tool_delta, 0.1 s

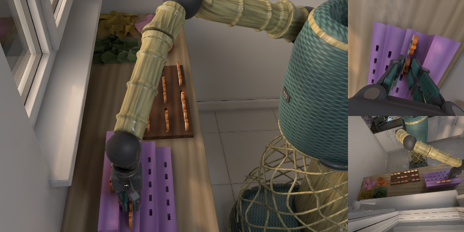R -119 898 581, 0 100 1, -100 0 -6, 21. Camera 1026, 1 69 72, 100 -1 0

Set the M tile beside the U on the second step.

R489498473
